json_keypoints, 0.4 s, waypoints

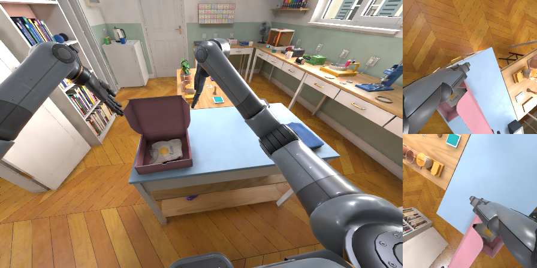R 721 -10 323, 28 90 -33, 19 -39 -90, 28, tips 58 103 74, 33 143 96, 6 153 101, -22 142 100. L 711 222 323, 33 -89 -33, -15 -39 91, 28, tips 58 -103 74, 33 -143 96, 6 -153 102, -22 -144 97. Base. Head -9 43. Camera 131 -12 580, 72 -11 -68, -15 -99 0
{"right": {"points": [686.8, -118.2, 362.4, 716.3, -0.7, 344.6, 725.2, -19.5, 301.1], "thumb": [58.1, 103.2, 73.5], "index": [33.3, 142.6, 96.3], "middle": [5.6, 153.2, 101.3], "ring": [-21.6, 141.9, 100.2]}, "left": {"points": [672.0, 328.1, 362.0, 707.4, 212.2, 344.6, 714.8, 231.2, 300.7], "thumb": [57.7, -102.9, 74.1], "index": [33.3, -142.6, 96.5], "middle": [5.6, -152.9, 101.7], "ring": [-21.9, -144.0, 96.8]}, "base": [0.0, 0.0, 0.000], "head": [-0.150, 0.750]}

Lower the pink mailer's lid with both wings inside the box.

{"right": {"points": [687.9, -118.0, 361.7, 717.5, -0.7, 343.8, 726.4, -19.3, 300.6], "thumb": [58.9, 103.3, 73.5], "index": [33.8, 142.6, 96.2], "middle": [5.6, 152.5, 101.9], "ring": [-21.7, 144.5, 96.5]}, "left": {"points": [674.1, 328.2, 359.8, 709.5, 212.3, 343.1, 716.8, 230.8, 299.3], "thumb": [58.4, -103.2, 74.5], "index": [33.8, -142.6, 96.4], "ring": [-21.6, -144.0, 96.8]}, "base": [-0.6, 0.0, 0.000], "head": [-0.152, 0.750]}
